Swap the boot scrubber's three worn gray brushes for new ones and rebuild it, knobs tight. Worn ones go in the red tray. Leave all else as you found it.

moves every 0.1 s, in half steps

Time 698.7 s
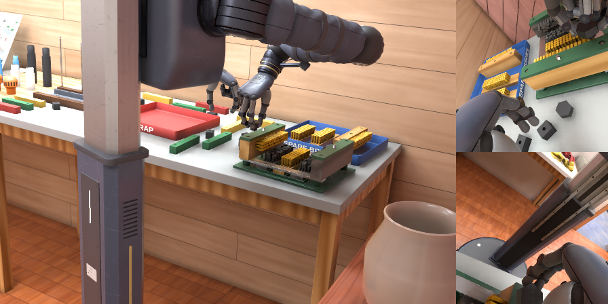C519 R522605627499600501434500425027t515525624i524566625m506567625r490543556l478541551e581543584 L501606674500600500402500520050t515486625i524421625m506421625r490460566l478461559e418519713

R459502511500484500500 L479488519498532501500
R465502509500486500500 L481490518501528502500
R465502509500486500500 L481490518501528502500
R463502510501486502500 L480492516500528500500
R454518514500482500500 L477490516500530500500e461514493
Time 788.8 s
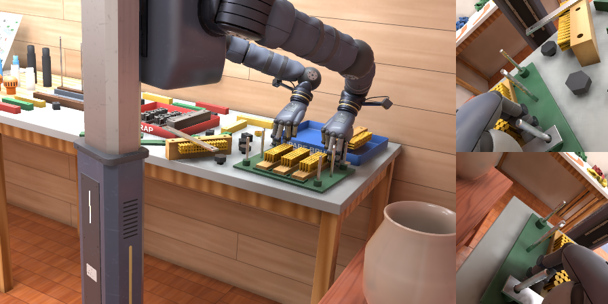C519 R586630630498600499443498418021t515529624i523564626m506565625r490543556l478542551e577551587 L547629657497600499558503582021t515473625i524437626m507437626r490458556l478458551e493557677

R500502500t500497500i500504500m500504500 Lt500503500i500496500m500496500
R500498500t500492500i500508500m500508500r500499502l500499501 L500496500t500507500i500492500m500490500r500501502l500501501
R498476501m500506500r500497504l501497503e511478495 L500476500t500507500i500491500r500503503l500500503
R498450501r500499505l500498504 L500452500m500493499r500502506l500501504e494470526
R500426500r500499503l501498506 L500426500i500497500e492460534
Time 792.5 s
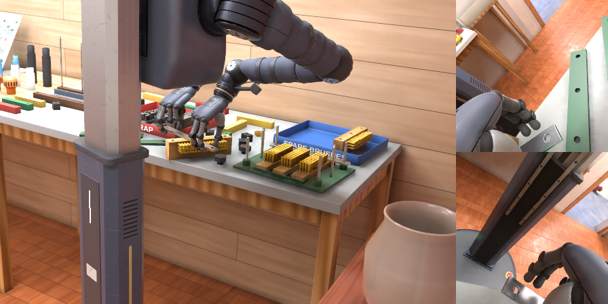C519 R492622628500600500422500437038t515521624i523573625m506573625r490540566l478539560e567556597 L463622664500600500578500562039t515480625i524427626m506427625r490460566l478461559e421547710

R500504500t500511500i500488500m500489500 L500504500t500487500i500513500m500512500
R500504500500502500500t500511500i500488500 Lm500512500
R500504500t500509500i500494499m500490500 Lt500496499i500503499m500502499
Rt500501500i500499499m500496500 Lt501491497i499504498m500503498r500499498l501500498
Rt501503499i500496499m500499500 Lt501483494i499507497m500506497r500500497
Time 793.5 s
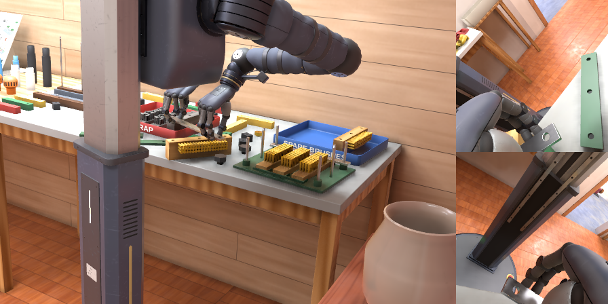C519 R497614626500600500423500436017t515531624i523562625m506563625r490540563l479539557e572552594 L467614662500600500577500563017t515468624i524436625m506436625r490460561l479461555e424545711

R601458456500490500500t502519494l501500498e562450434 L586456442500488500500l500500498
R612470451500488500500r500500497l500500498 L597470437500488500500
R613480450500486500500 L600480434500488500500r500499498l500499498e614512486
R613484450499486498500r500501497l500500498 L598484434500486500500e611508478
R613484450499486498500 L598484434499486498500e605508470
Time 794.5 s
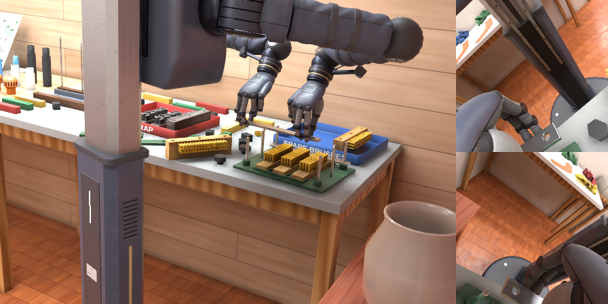C519 R556603599500600500440500420017t515530624i524562625m506562625r490541557l478541552e591534551 L519603627499600500560501580017t515468624i524436625m506436625r490459557l478459551e478550696

R542548484 L536546475499494498500
R514546495500498500500 L513544494
R500530500 L500528500
hold
hold
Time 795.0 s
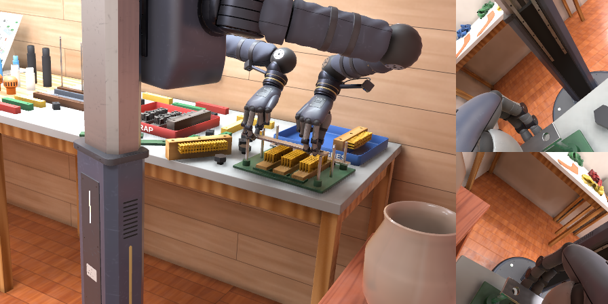C519 R562611597500600500441500419017t515530624i524561625m506562625r490542556l478542551e590537548 L524611623500600499558501581017t515468624i524437625m506437624r490458556l478458551e481555691

hold
R497504499501500497500 L500506500502502499500
R497508499501502497500 L499510503
R497510499 L499512503499502498500
R499512498 L500512500
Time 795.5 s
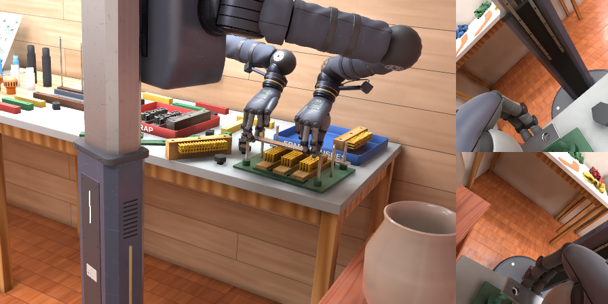C519 R561613596501600500441501420017t515530624i524561625m506562625r490542556l478542551e590538548 L524613624501600499559500581017t515468624i524437625m506437624r490458556l478458551e481555691

R500516500 L500516500
R500522500 L500522500
R500538500 L500538500
R498552501e496518512 L500552500e502516489
R498552501e496518515 L499554498t500483494r500499500
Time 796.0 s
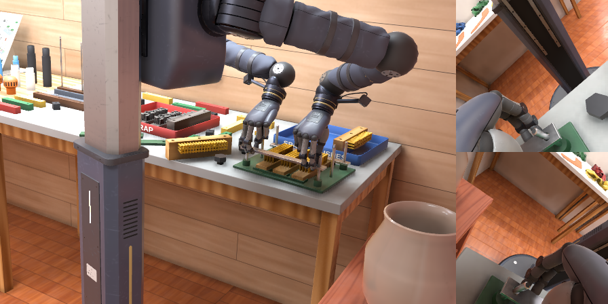C519 R561623596501600500441501420017t515530624i524561625m506562625r490542556l478542551e589542550 L524623624501600500559500580017t515468624i524437625m506437624r490458556l478458551e481559689

R500544500t501520494m500492497r500501500e497514509 L500544500
R500534500 L500534500
R500524500 L499524498
R497514499 L499514498
R497506499
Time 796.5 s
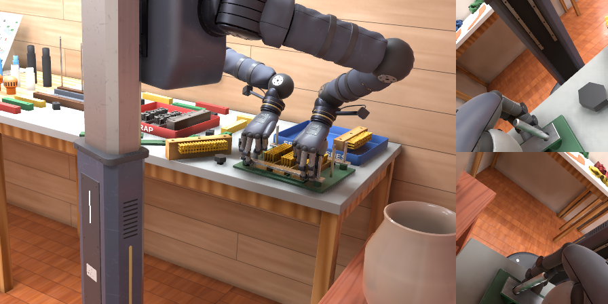C519 R561629596501600500441501420017t515530624i524561625m506562625r490543556l478542551e589545552 L524630624501600499559500581017t515468624i523437625m506437624r490457556l478458551e480563687

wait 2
Rt500510497i499494498m500496498 L500500500t500492498i500505499m500505498
R500500500t501500500i500499500m500499500 Lt500501500i500501500m500501500
Rt500498500i500502500m500502500 Lt500501500i500498500m500498500
Rt500498500i500503500m500503500 L500500500t500502500i500497500m500497500
Rt500497500i500504500m500504500 L500500500501500502500t500503500i500496500m500496500
R500498500t500493500i500509500m500508500r500499502l500499501 L500496500t500509500i500492500m500492500r500501502l500501501
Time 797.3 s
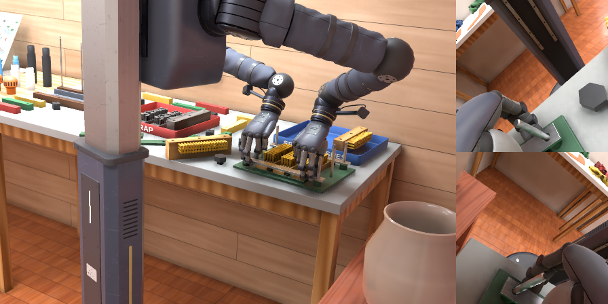C519 R561629596501600500441501420023t515527625i524564626m507565625r490543556l478542551e589545552 L524629624501600500559500581023t515472624i524434625m506434624r490457556l478458551e481563687

R500478500t500486500i500516500m500515500r500498504l501497503 L500476500t500516500i500485500m500484501r500501504l501503503
R500454500t500479500i500522500m500522500r500499503l501498505 L498452501t500523500i500478500m500477501l500501504
R500430500t500481500i500520500m500520501r500499506 L498428501t500519500i500482500r500501507l500501503
R498414501500502500500m500513500r500499505l500500502 L498412501r500501505l501501506e504454524
R503408505499510498500r500499505l500501503 L490408507500492500500r500501505e494450531
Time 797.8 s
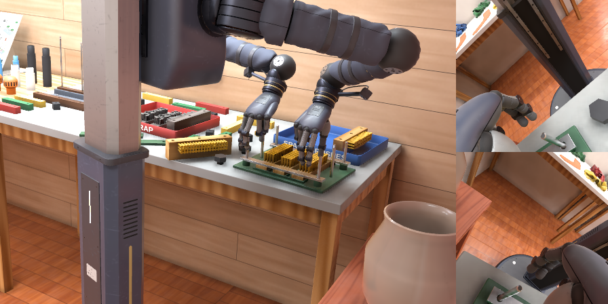C519 R561614597501600501440501420072t515504625i524590626m507590626r490541563l479539556e590538548 L524614624501600500559500581071t515496624i524410625m506410626r490459563l478460556e481555691

R508414512497520499500r500499503l500500503 L476420514500480500500
R515442529496546498500r500500502 L446468531500456500500
R521472546495572496500e502484496 L417518549500434500500
R526492553494582499500l500500501 L404544558499424503500
R529502553494584499500 L404550558498424501500
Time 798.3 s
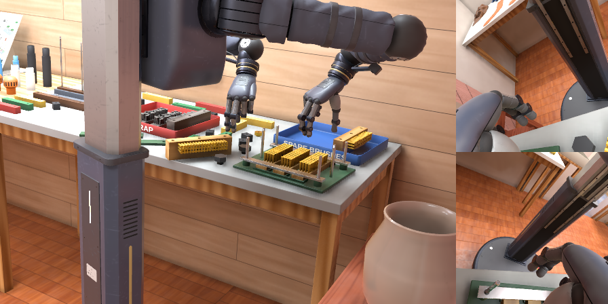C519 R566600604503600497413501451075t515502625i524591626m507592625r490540566l478539559e591532546 L510607632501600501524499597074t515498624i524409625m506409626r490460566l479461559e454553706

R529510550494584499500 L411550553500426500500
R530512548494584499500e499502488 L416546547499432503500e338482506
R530510548494584499500e499500488 L434536538499448503500
R531510549496584501500e499504484 L457524526500466500500
R530512552497584502500e499504484 L479514512500482500500
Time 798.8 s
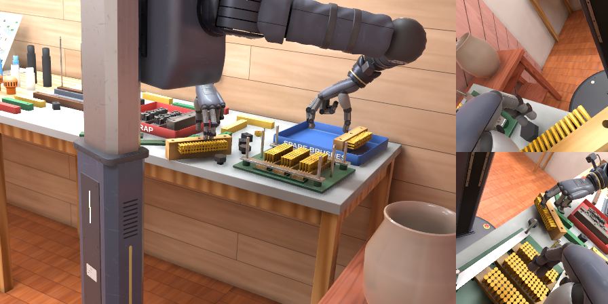C519 R574602619496599490407500537075t515502625i524591626m507592625r490540566l478539559e591534543 L487618646500600500462500592074t515498624i524409625m506409626r490460566l479461559e416550708

R532512551497584502500e500496486 L495506503
R533512548495584503500
R530510547498584504500
R528510549498584504500
R529510546498582504500
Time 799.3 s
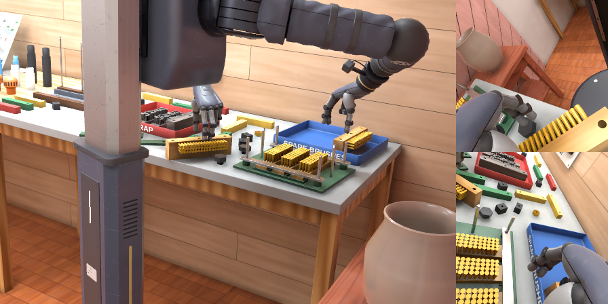C519 R583604633484598493463501593075t515502625i524591626m507592625r490540566l478539559e590533540 L487619646499600500460500591074t515498624i524409625m506409626r490460566l479461559e415550708

R525508541501574504500e503472505
R520508537502566503500e505460514
R521508534501560502500e504458524
R517508532499556503500e501476523 Le502500499
R516508530501554504500e500506514 Le502500499
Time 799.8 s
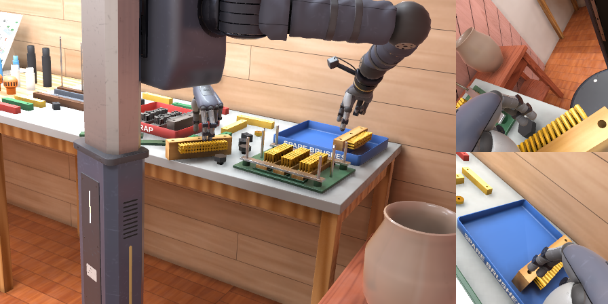C519 R589605643480598504524501597075t515502625i524591626m507592625r490540566l478539559e591526545 L487619646499600500460500591074t515498624i524409625m506409626r490460566l479461559e415550708

R516508530501558504500e498536508
R522510536502568503500e494566506
R528512541505578504500e491572523
R529516546507584503500e489558548
R526518550506586501500e487546569
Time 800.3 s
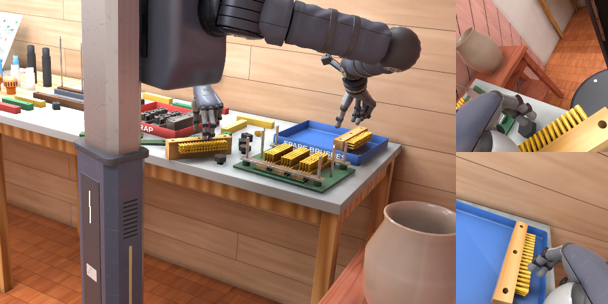C519 R595608654484597520579501562075t515502625i524592626m507592625r490540566l478539559e590540551 L487619646499600500460500591074t515498624i524409625m506409626r490460566l479461559e415550708

R526522550506586501500e481542586
R526526550506586501500e472542594
R525526548506584501500e462540605
R523528548504584499500e451534613
R523526548506582498500e440526618
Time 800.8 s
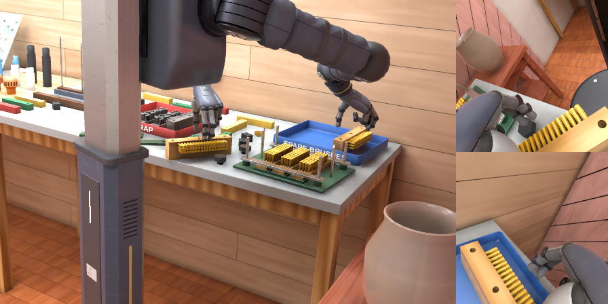C519 R603613667501595531600501494075t515502625i524592626m507592625r490540566l478539559e581551578 L487619646499600500460500592074t515498624i524409625m506409626r490460566l479461559e415550708

R520524547505576497500 L498502501
R514518534503558498500
R507514522502538499500
R506508508500520500500
hold
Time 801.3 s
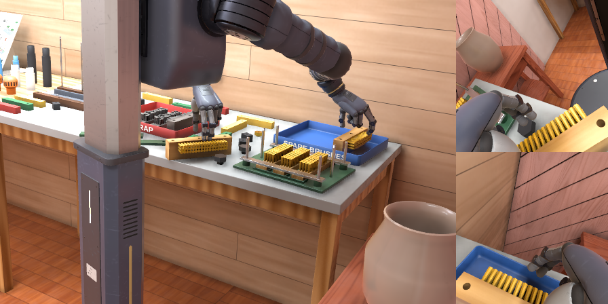C519 R608618676519594529583500444075t515502625i524592626m507592625r490540566l478539559e567554599 L487619646499600500460500591074t515498624i524409625m506409626r490460566l479461559e415550708

hold
hold
R498518501499502498500 L500520500
R498534501 L500536500
R498540501 L500540500
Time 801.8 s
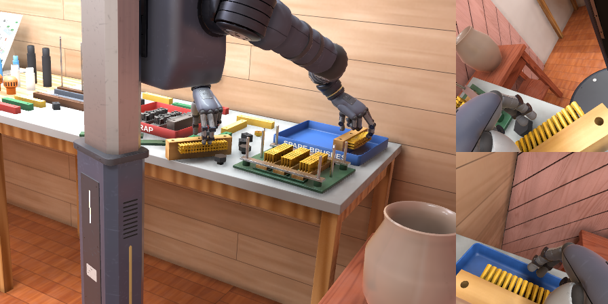C519 R608621676520594528581500442075t515502625i524592626m507592625r490540566l478539559e564556601 L487623646499600500460500592074t515498624i524409625m506409626r490460566l479461559e415551708

R500534500 L500534500
R499522498 L500520500
L500508500
R500502500
hold
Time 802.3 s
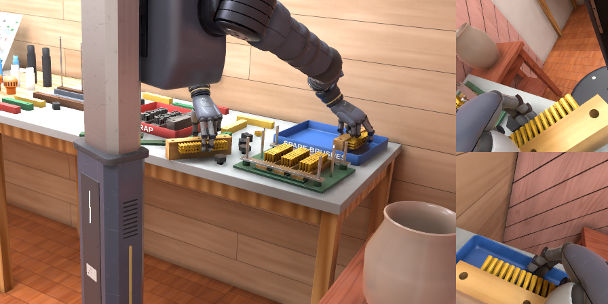C519 R608626676520594528581500442075t515502625i524592626m507592625r490540566l478539559e562558602 L487627646499600500460500591074t515498624i524409625m506409626r490460566l479461559e416553707

Rt500503500i500497500m500496500 L500502500499500498500t500495500i500504500m500504500
Rt500511500i500489500m500488500 Lt500487500i500512500m500512500
R500504500498500501500m500488500 Li500512500
Rt500510500i500489500m500488500 L499504498t500494500i500507500
Rt500508500i500496500m500499500 Lt500496500i500501500m500501499
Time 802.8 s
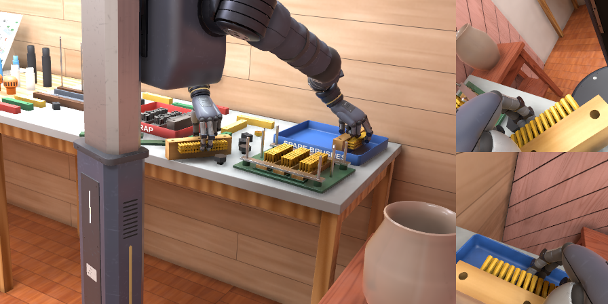C519 R608626676520594527581500442055t515511625i524581626m507580625r490540566l478539559e561558603 L487627646500600500460500591056t515489624i524419626m506419626r490460566l479461559e415553707

Rt500502500i500499500m500499500 Lt501487499i499504500m500503499r500500497l500499498
Rt501510499i499497499m499496499r500500498l501500499 L500502500t501479497i499507499m500507498l501500497
Rt501517498i499492499m499491498r500500497l501500497 Li499508499r500500497
R502498499t501520497i499490499m499490498 L502498499t501479497i499511499m500511498r500500497l501500497
R502476499t501521497i499488499m500488498r500500497 L502478499i499512499r500500497
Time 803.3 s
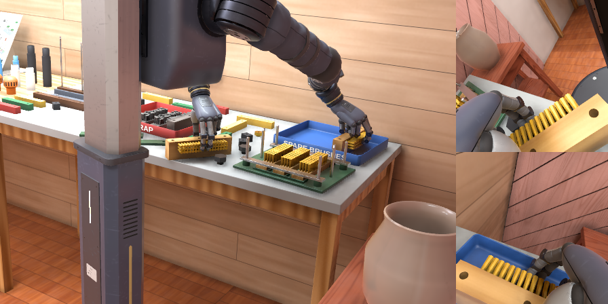C519 R608625676520594527581500442053t515512625i523580625m506580625r490540563l479539557e562558603 L487627646500600499460500591053t515487624i524419625m507419625r490460562l479461556e415553707

R499450498r500500497l500500498 L502454499l500500498
R497428492502490499500l500500498e552466462 L504434499502498499500r500500497l500500498
R492420481500476500500r500500497l501501498 L511422498502494499500
R488436465500456500500r500500497l501501498 L530428494500490500500
R484458455501440502500 L549438494500486500500t502479497r500499498l500499498e538484513
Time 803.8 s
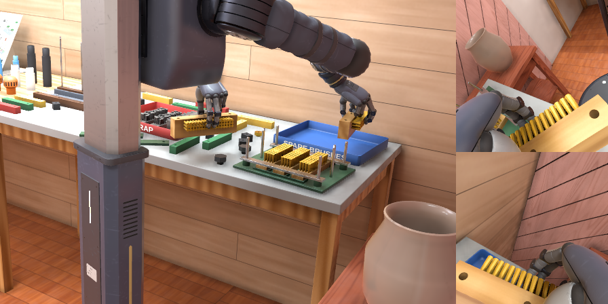C519 R605608671513594531593499463053t514512625i523580626m506580626r491540559l479540554e576551589 L491608646501600500454500589053t515487624i524419625m507419625r490460559l479461553e415548709

R481474447501430502500r500501497l500500498 L568446493500480500500e557492512
R475478442500420500500 L585452491500472500500e573498511
R473480439500414500500 L600466490500468500500
R473478439501414502500r499501499l500501499e531458375 L606484489500466500500m499510498r499499499l500499499
R471480440499414503500 L606496489500464500500
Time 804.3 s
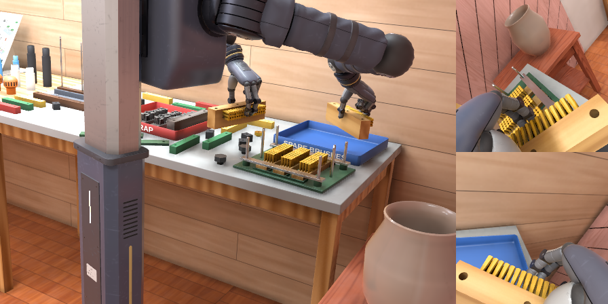C519 R597602655487594531592500538053t514512625i523580626m506580626r490541557l479541552e589543555 L517599643500600500432500573053t515487624i524419625m506419625r490459557l478459551e437548711

R471482440498412501500 L601502489500466500500
R474486447500418500500r500502499l500501499e505450422 L580504494501474497500r500498499l500499500
R478490457503432501500e502452450 L550504495501484497500
R481494462501442502500 L528502498502490499500
R484496465501444502500 L517502500502492499500
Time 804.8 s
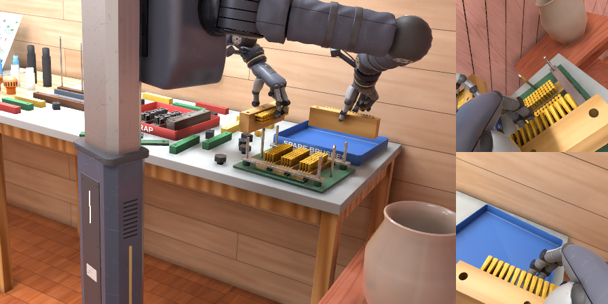C519 R591599643472594517553500585053t514512625i523580626m506580626r490543556l478542551e590532536 L533599641500600500420500559053t515487624i523419625m506419625r490457556l478458551e452552707

R484498465501444502500 L509502499
R484500465500446500500
R480502463500440500500e493538486
R474502455500428500500
R470502445501418502500 L498500501
